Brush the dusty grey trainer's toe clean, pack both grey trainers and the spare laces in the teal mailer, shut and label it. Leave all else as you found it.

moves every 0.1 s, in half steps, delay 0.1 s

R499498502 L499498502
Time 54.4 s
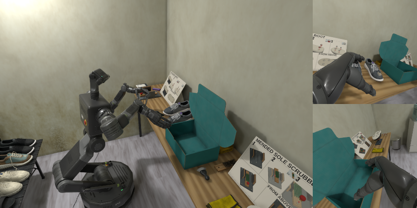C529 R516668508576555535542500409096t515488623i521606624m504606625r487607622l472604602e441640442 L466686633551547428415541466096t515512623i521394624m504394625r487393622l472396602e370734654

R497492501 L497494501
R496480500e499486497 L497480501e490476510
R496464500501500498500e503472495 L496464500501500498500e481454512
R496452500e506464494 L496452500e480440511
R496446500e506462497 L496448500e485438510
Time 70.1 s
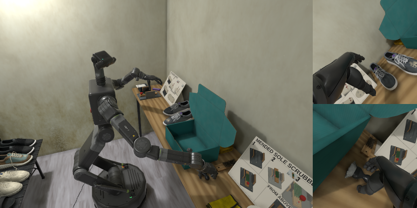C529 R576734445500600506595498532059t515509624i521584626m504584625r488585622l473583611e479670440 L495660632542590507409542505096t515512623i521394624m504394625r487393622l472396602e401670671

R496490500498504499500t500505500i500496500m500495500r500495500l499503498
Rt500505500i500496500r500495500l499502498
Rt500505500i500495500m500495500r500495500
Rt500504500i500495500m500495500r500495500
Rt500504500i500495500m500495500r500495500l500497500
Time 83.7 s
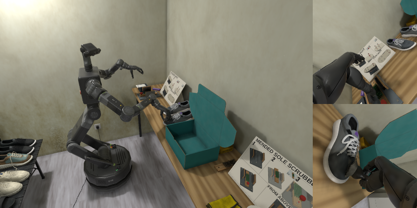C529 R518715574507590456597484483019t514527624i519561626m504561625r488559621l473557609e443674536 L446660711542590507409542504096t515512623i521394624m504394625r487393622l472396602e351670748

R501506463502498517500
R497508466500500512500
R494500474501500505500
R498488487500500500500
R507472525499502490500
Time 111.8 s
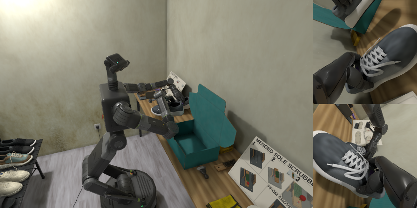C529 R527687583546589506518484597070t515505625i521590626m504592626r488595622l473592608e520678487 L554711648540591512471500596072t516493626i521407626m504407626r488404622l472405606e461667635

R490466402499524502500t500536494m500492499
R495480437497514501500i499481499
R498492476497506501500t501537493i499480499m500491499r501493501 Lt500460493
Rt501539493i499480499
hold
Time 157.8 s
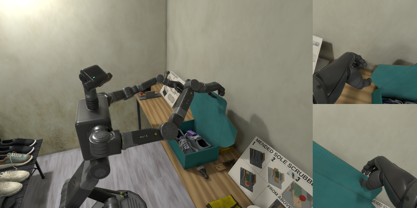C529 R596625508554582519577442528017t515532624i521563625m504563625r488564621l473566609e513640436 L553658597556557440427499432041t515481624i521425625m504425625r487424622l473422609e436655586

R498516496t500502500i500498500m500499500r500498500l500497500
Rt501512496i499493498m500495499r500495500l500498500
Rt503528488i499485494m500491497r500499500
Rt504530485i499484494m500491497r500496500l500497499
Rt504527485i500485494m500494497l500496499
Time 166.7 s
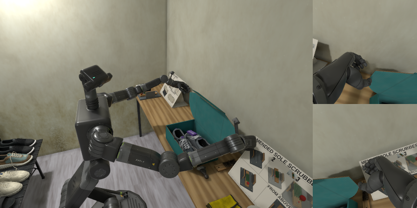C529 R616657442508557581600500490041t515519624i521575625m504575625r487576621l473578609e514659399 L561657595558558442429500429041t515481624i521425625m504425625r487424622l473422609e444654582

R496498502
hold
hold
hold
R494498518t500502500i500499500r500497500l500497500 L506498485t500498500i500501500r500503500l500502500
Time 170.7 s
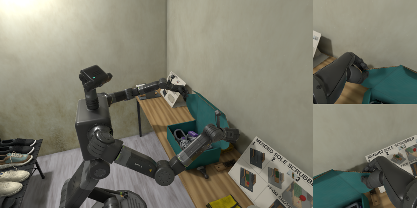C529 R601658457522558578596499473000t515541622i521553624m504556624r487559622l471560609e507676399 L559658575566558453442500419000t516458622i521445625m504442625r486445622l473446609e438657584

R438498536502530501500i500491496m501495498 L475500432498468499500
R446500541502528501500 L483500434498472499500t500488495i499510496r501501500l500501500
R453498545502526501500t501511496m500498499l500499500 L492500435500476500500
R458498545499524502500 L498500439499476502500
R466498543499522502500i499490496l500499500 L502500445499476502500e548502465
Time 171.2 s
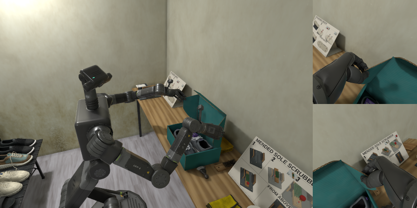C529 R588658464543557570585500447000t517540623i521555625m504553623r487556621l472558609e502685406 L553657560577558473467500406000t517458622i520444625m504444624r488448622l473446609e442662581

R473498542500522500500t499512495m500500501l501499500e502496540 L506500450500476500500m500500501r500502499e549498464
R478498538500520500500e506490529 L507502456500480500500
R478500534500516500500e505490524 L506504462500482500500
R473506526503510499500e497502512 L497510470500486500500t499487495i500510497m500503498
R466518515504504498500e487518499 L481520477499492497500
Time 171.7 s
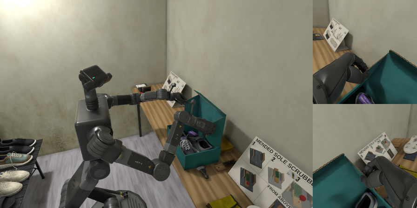C529 R582658472557557559572500430000t517540623i520557625m504554625r487556621l473556609e502684415 L554657549581557489487500401000t517459623i520444625m504444625r488449621l473447609e454662572

R457528503504500498500t497511496i500488496l500499500e476534486 L467530481499498495500
R453534498505496496500e469540477 L461534484500500493500
R454538496506496497500e461546480 L458538485500500493500
R455540494506496497500e454548483 L458538485499502495500
R456544495506496497500 L461540484498502492500
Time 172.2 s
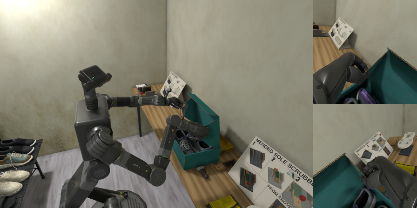C529 R572663471562551559569500427001t516540623i521558626m504555625r487556621l473555609e496693411 L546664544585552493491500400000t517460623i520444625m504447623r488450621l473447609e450668572

R461550496508496493500 L462544485498502487500
R464554495509494492500 L464548486499502486500
R466554494512494491500 L468548488499502486500
R470556496512496491500 L470548487498502483500
R472558496512496491500 L474550489497500482500
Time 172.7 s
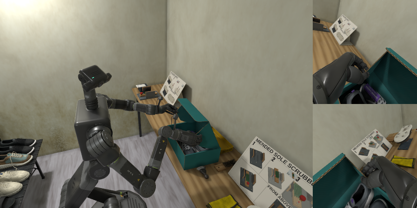C529 R562675467567539564569500428002t515540623i521558626m504556625r487556621l473555609e478707402 L535676541591540492491500400000t516460623i521444626m504446624r488450621l473447609e437679574

R477562496512496491500e441526459 L475552492498500483500e453544493
R481564493512496491500t501511496i499486495m501496498l500499500e443522460 L477554496498502483500e447550488
R483564493510496490500e443520467 L479554497497502485500e446552482
R487564495510496490500e443518474 L482554499497502485500e447548480
R489554498508496493500e457512482 L487542499498502487500e457536482
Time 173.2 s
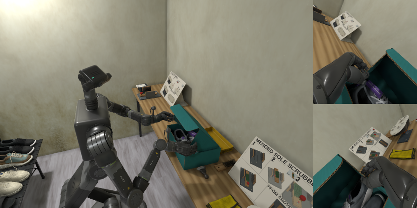C529 R556687465570525567569500428002t515539623i522557625m505556625r487556621l473555609e466712394 L529688540596527491491500400000t515460623i521444626m504446624r488450621l473447609e427690571

Ri498486494l500499500 L493520500
R500514504 L498502499
hold
hold
L498496499t501492498i500505499m500501500
L494496499t501500500i500501500m500501500e490510494
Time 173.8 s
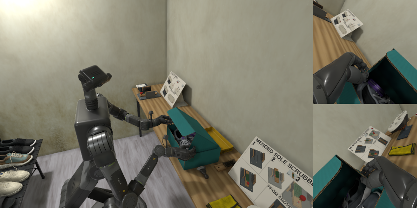C529 R555692464571519568569500428002t515539623i522556625m505556625r487556621l473554609e460713392 L528694540597521491491499400000t514460623i521444626m504445624r488450621l473447609e421694569

Rt502512496l500499500 L482492499t500501500i500499500m500499500r500499500l500499500e476518490
L468490502t500502499i500499499m500498499r500498500l500498500e462518490
L453486510t500502499i500499499m500497499r500497500l500497500e446518494
L443478518t500503500i500498500m500497500r500496500l500496500e436512500
L447460539502500501500t500509501i500491500m500491501r500491500l500488500e444486525
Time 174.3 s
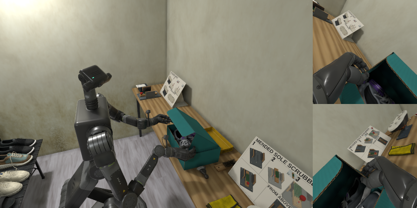C529 R555693464571520568569500428002t515539623i522555625m505556625r487556621l473553609e460713392 L521692540597521490490499401005t514462623i521442625m504443624r488448621l473445609e414698567

Rt503512496m500497499 L462440554504504505500t501514501i500487500m500486501r500487500l500487500
L484424544509512512500t501518501i500484500m500483501r500483501l499485501
L501412526514518520500t501519501i500483500m500482501r500482501l500484500e516428560
L512410512515522525500t500519500i500483500m500483500r500480501l500482500e533424554
L516410505517522526500t500519500i500483500m500483500r500478500l500483498e541424545
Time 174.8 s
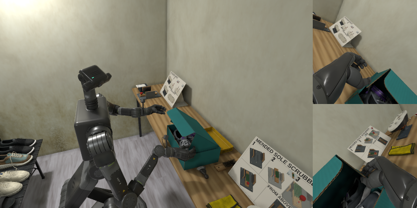C529 R555693464571520568569500428002t515539623i522555625m505556625r487556621l473553609e460713392 L513675550594530484482504402044t515482625i521423626m504423625r488428622l473425610e406687579

R502502504 L519420495517522526500t500514500i500487500m500487500r500482500l500488497
Rt504512496 L522430483517524526500l500493498
L526446464517524526500l500495498
L530460453517524526500
L531472446517524526500
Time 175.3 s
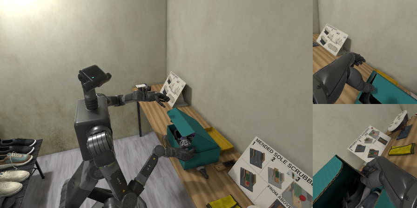C529 R555693464571520568569500428002t515539623i522555625m505556625r487556621l473553609e460713392 L517656546579555473460512409083t515502625i521404626m504404626r488403622l473405607e421671586

L530476448517524526500e575452490
L530478448517524526500e573446487
L530482448517524526500e570454478
L531486446517524526500
L530488448517524526500
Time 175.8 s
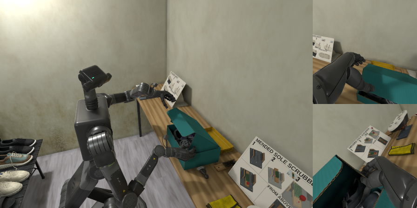C529 R555693464571520568569500428002t515539623i522555625m505556625r487556621l473553609e460713392 L524651532556576468438513423083t515502625i521404626m504404626r488403622l473403606e442660582

L530492448518524524500
L531496446518524524500
L531500446515522525500
Rt505512496 L531502446515522525500
L530506448517522526500
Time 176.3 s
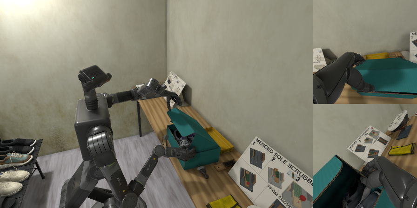C529 R555693464570520568569500428002t515539623i522555625m505556625r487556621l473553609e460713392 L532650518529592472420507440083t515502625i521404626m504404626r488403622l473403606e459650571

L530510448518524524500
L530516448516524523500
L527524453516522523500
L524534467515520522500e527480458
L520542482514518520500e514482476
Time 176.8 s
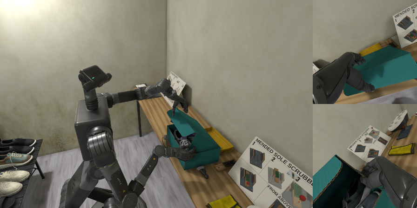C529 R555693464570520568570500428002t517538623i522555625m505556625r487556621l473553609e460713392 L539655504501599484409494459083t515502625i521404626m504404626r488403622l473403606e471643556

L516548496512516519500e509482484
L513546501510514515500e508492486
L508528502507510508500
hold
hold
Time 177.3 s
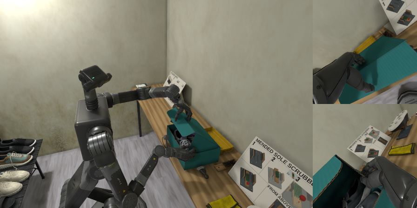C529 R555693464570520568570500428002t517538623i522555625m505555625r487556621l473553609e460713392 L543666502484599496406484471083t515502625i521404626m504404626r488403622l473403606e474640551

hold
hold
L498500503
hold
Li501500500
Li501500500
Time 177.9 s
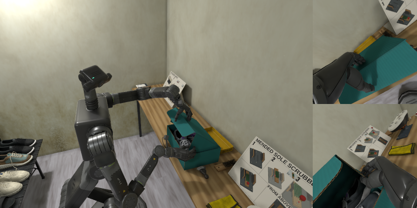C529 R555693464570520568570500428002t517538623i522555625m505555625r487556621l473553609e460713392 L543666503484599496405484472083t515502625i521404626m504404626r488403622l473403606e474640551

Li501500499
Rt503511496i498488495 Li500500499
L496508502501500494500
L493520505503500483500m501501499
R498500503t501506499i500494498m500499500 L490532506507500476500i499500501
R496498502t501500500i501500500m500501500 L488540505509498473500
R491494495t501500500i501501500r500501500l500501500 L489542503506498474500
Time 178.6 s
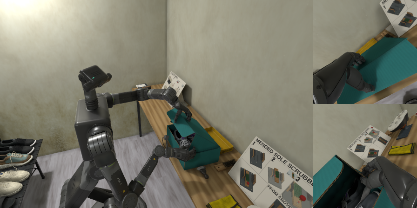C529 R555694464570521568570500428003t516537624i521555625m505555625r487556621l473553609e459713392 L542670503498600500404498471084t516502625i521403625m505403624r488403622l473403606e471645556

R483488485t501499500i500502500m500502500r500502500l500502500 L489544503506500478500i500502500m499502501
R472488472t500499500i500502500m500503500r500503500l500503500 L494542503507500481500i500502500
R465486457t501499499i500503500m500503500r500504500l500504500 L496540502507500481500t498498500i500502500m499501501
R475482439t500494499i500509500m500510500r500510500l500509500e482486439 L497542501506500482500
R495480430t500490499i500511500m500511500r500511501l500512500e495476430 L502540501504500486500
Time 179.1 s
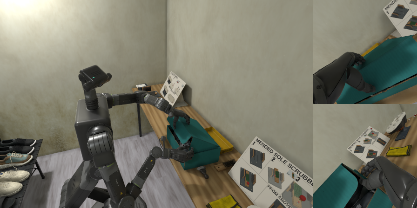C529 R549692459570520569570500429011t516532624i522558625m505559625r487559621l473556609e455713386 L541679504517598505406518471086t517505624i521404625m504404625r488403622l473403606e467651560

R511476425t499492501i500509501l500510500e503468428 L507540504505500487500t498495500
R520476426t499496501l500509500e502464429 L509540505504500489500t498494500
R517482443m499501500l500506500e502470445 L507532504502500492500t498493501
R509490473i499501500r500501500 L504518505500500496500t498493501
Lt499493501
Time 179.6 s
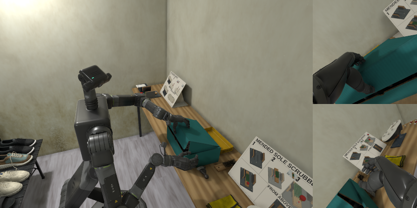C529 R551686439569520569571500429030t515524625i522569626m504570625r487570622l473572609e455705367 L543689504529595509409530472087t514506623i521404625m504404625r488403622l473403606e465658561

Lt499491501i501501501
hold
Lt499491502m501500501
Lt499491502
R501500505 Lt499490502
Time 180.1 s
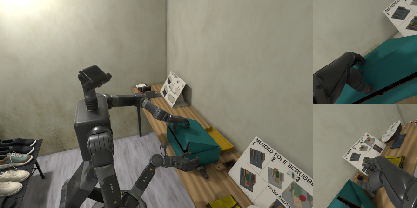C529 R551686439569520569570500429031t515524625i521570626m504569625r487570622l473572609e455705367 L543689504530595509409531472086t515504624i521404626m504404625r488403622l473403606e465658561

L502504504t500493501i500499500r500502500l500501501
R501498505 Lt500491501i499503501m500502500r500505500l500503502
Lt500492501
Lt500493501
Li500503500r500501500
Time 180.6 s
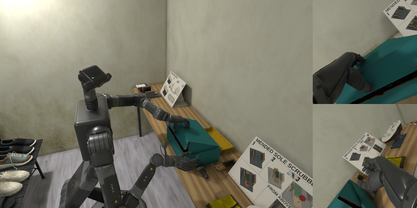C529 R552686440570520569570500429031t515524625i521570626m504569625r487570622l473572609e456705368 L543689504530595509409531472084t515503625i521404626m504404626r488407622l473407608e465658561

L506504506
L511508509
L513508510501500503500
L509506508
Lt499492501i500501500
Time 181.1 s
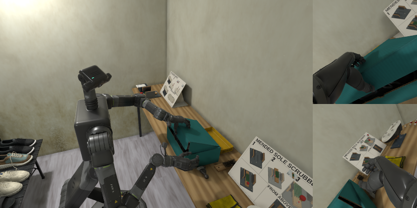C529 R552686440570520569570500429031t515524625i521570626m504569625r487570622l473572609e456705368 L544689505529595509409531472084t515503625i521405626m504404626r488407622l473408608e465658561

hold
hold
L498510503501500498500
L495522504501502494500i500502501
L492530502502502489500e489516507
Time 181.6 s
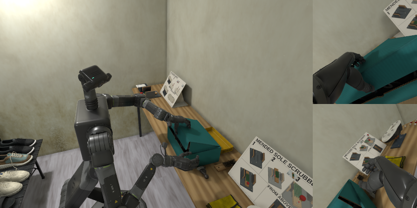C529 R552686440569520569570500429031t515524625i521570626m504569625r487570622l473572609e456705368 L545690505530595509409531473084t515503625i521404626m504404626r488407622l473408608e465659561

L489534503503500488500t499493501
L490530501502500492500t500497500i500501500m500501500l500499500
L492524502499500502500t500501500i500500499m500499500r500499500
L495516504496500514500t500502500i500499500m500499500l500499499
L498510503493500524500t500501500i500498500m500498500r500498500l500498499
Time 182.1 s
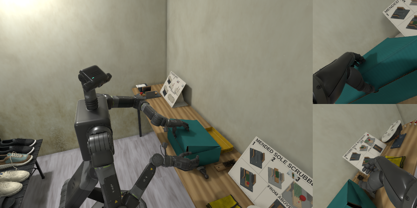C529 R552686440569521569570500429031t515524625i521570626m504569625r487570622l473572609e455705368 L542696504537592510412539474087t515505624i521403626m504403625r488407622l473408608e462663562

L493510500492500525500t500502500i500498500m500498500r500497500
L488514497493500519500m500500501r500499500l500501501
L486522496t500503499i500497500m500496500r500494500l500497499
L488526497500500500500t500503499r500492500l499491496
L489528498501500494500i500498500m500498500
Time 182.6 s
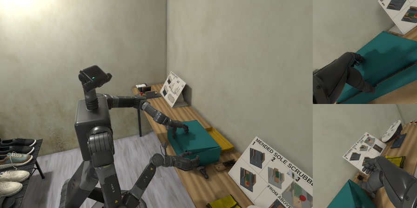C529 R552686440569521569570500429031t515524625i521570626m504569625r487570622l473572609e456705368 L540700504522597506407523473094t515507624i521399625m504397625r487403622l473406607e463663561

L491530499503500490500i500499499e493516500
L493532500504500489500t500501500m499501500e493516500
L496532500503500488500
L497524501501500491500m499502500
L497512501500500496500i499498499m500502500
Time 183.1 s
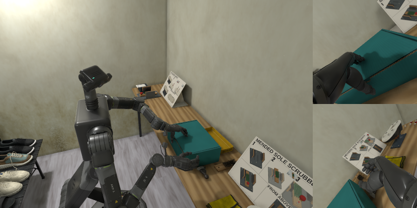C529 R552686440569521569570500429031t515524625i521570626m504569625r487570622l473572609e456705368 L539708503531595509409532473096t515510623i521397625m504394625r487396622l472397603e461667561

Lm500503501
hold
Li500498499m500504501
hold
L495488501m501504501
L491464499t500499500
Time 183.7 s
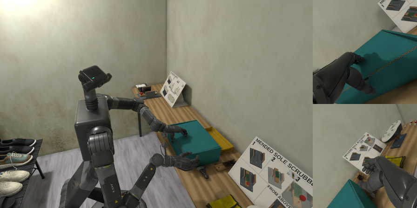C529 R552686440569521569570500429031t515524625i521570626m504569625r487570622l473572609e456705368 L539709503533594509410535473096t515510623i521397625m504395625r487396622l472397603e460669561

L490446506t500491501i500504500m500506500r500505500l500504502
L483442513t500485501i500508500m500510500r500511500l500509504e500470516
L474452533500498500500t500486500i500507499m500511499r500511500l500508504e485470533
L465464556501498498500t500489500i501505498m500512500r500511500l500506503e465476549
L458476575t500489500i501507499m500512500r500511500l500507502e445482563
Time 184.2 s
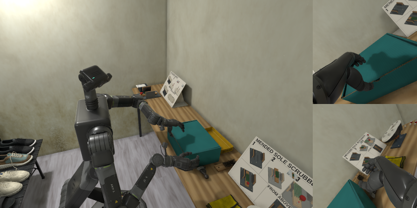C529 R552686440569521569570500429031t515524625i521570626m504569625r487570622l473572609e455705368 L533696510533594510410534473069t515493624i521409625m504410625r488409622l472406607e457662569

L455478585501498498500t500486500i500511500m500512500r500511500l500511502e433482567
L450482589t500487500i500513500m500512500r500512500l500511501e424480567
L451482587t500490500i500512500m500512500r500512500l500512500e417478563
L451482587501498498500t500493500i500512500m500510500r500512500l500511500e411476557
L452482586t500498500i500507500m500505500r500506500l500510500e408472551
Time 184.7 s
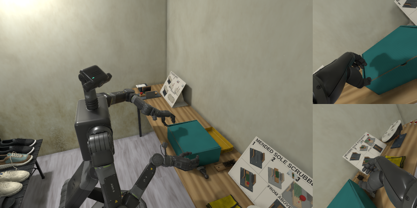C529 R552686440569521569570500429031t515524625i521570626m504569625r487570622l473572609e455705368 L521691533534593511411536472033t515476625i521427625m504430625r488428622l472424609e436656586

L451482587501498498500t500497500i500505500m500503500r500504500l500505500
L453482588i500501500l500503500
L466486563t501492498i500504499m500503499l500501500
L485492530500498500500t500497500i500502500m500501500
L497498505t500501500
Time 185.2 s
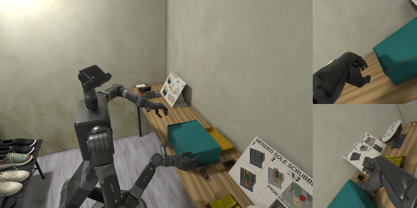C529 R551686440569521569570500429031t515524625i521570626m504569625r487570622l473572609e455705368 L511687551535593512412537471023t515471624i521432625m504433625r488432622l472430609e416651594

hold
hold
Lt500501500
L501500498
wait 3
L501498498e501510498
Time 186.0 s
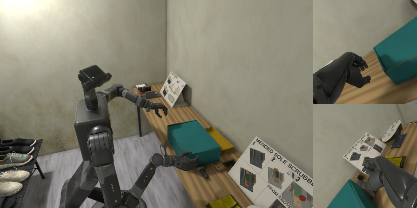C529 R552686440569521569570500429031t515524625i521570626m504569625r487570622l473572609e455705368 L511688551535593512412537470026t515473624i521433625m504433625r488432622l473430609e416651594

Le495530497
Le493546492
Le494552487
Le495556485
Le495558481
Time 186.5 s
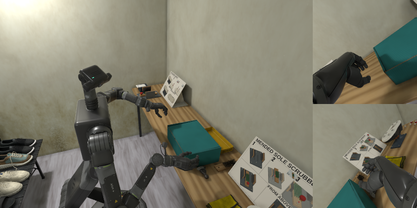C529 R552686440569521569570500429031t515524625i521570626m504569625r487570622l473572609e455705368 L511688551535593512412537470026t515473624i521433625m504433625r488432622l473430609e414662591

Le496560479
Le497562473
Le499566467
Le499568462
Le503572455
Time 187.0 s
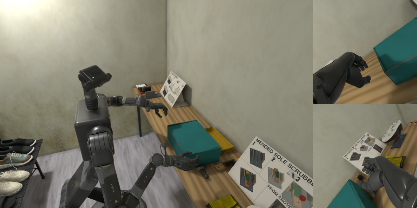C529 R552686440569521569570500429031t515524625i521570626m504569625r487570622l473572609e455705368 L511687551535593512412537470026t515473624i521433625m504433625r488432622l473430609e414675586

Le504572449
Le508570442
Le510570434
Le514568427
L502498501e517562422
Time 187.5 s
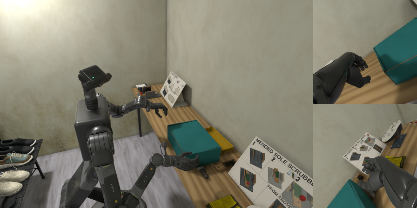C529 R552686440569521569570500429031t515524625i521570626m504569625r487570622l473572609e455705368 L511688551535593511412537470026t515473624i521433625m504433625r488432622l473430609e415694572

Le521558415
Le523552412
R500500500 Le526544408
L500500500e528536405
Le519522435
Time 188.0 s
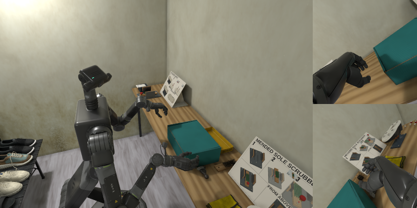C529 R552686440570521569570500429031t515524625i521570626m504569625r487570622l473572609e455705368 L511687551535593511412537470026t515473624i521433625m504433625r488432622l473430609e422710544

hold
L499498502
hold
hold
hold
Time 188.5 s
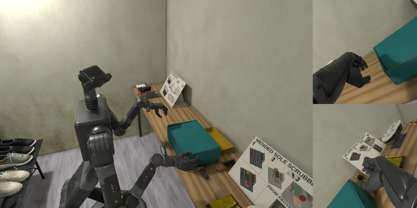C529 R552686440569521569570500429031t515524625i521570626m504569625r487570622l473572609e455705368 L511688551535593512412537470026t515473624i521433625m504433625r488432622l473430609e423711541

B500503500
B500509500
B500517500
B500524500
B501530500
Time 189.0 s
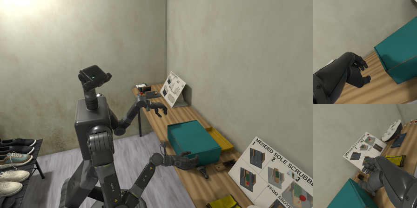C529 R551686442569520569570501429031t515524625i521570626m504569625r487570622l473572609e454705371 L510687553535593512412537471026t515473624i521433625m504433625r488432622l473430609e422711544

B501535500
B500541500
B500546500
B501551501
B501556501
